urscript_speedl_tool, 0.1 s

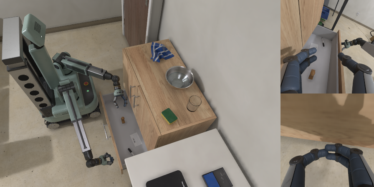R -164 1825 499, 62 69 37, 51 0 -86, 0, tips 0 -6 129, 12 3 130, -12 3 130. L -92 1532 880, 23 50 -83, -86 -29 -42, 55, tips 0 37 146, 12 -36 147, -12 -35 147. Camera 1849, 4 83 55, 100 -5 0

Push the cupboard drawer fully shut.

speedl(in_tool([0.042, 0.011, 0.042, 0.00, 0.00, 0.00]), a=5) # right
rq_move(255) # right
set_thumb([0.000, 0.000, 0.000]) # right
set_index([0.000, 0.000, 0.000]) # right
set_middle([0.000, 0.000, 0.000]) # right
speedl(in_tool([0.000, 0.000, 0.000, 0.00, 0.00, 0.00]), a=5) # left
rq_move(142) # left
set_thumb([0.000, 0.000, 0.000]) # left
set_index([0.000, 0.000, 0.000]) # left
set_middle([0.000, 0.000, 0.000]) # left
